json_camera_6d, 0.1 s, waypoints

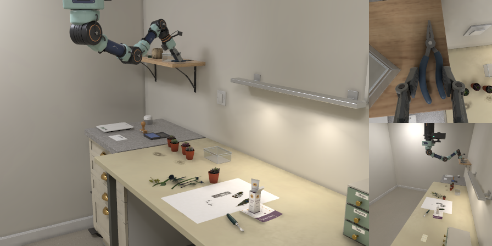R -38 -392 2601, 49 75 44, 45 22 -86, 41. Base. Camera 757, 0 -97 -24
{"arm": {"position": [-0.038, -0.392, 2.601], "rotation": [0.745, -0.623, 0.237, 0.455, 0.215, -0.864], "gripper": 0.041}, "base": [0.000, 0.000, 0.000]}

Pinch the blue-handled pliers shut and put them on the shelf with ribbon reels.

{"arm": {"position": [-0.038, -0.383, 2.604], "rotation": [0.745, -0.624, 0.237, 0.455, 0.215, -0.864], "gripper": 0.032}, "base": [0.000, 0.000, -0.001]}
